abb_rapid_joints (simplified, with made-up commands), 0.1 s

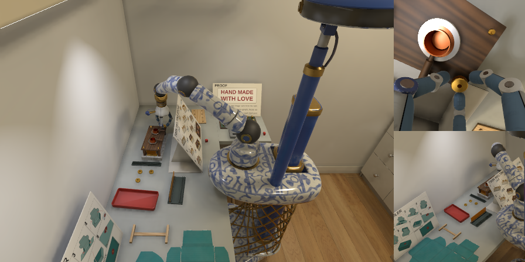R joints 19 56 -35 77 34 58 35, 496 -354 103, 0 1 -100, -9 -100 -1, 33, tips 0 -24 146, 21 13 146, -21 12 146. Torso joints 577. Base. Camera 308 827 993, -1 -78 -62, -100 1 1
MoveAbsJ [18.8,55.9,-34.8,76.7,34.2,58.3,35.0], v10, fine, tool0;
g_MoveTo 32.7;
Set_thumb [0.0,-24.2,146.2];
Set_index [21.3,12.5,146.4];
Set_middle [-20.9,12.3,146.5];
Set_torso [577.1];
Set_base [0.0,0.0,0.0];

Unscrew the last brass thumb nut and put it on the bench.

MoveAbsJ [16.0,57.6,-40.1,76.6,38.8,59.9,59.6], v300, fine, tool0;
g_MoveTo 32.9;
Set_thumb [0.0,-23.6,146.2];
Set_index [21.4,12.6,146.4];
Set_middle [-20.5,12.1,146.4];
Set_base [0.0,-0.1,0.0];
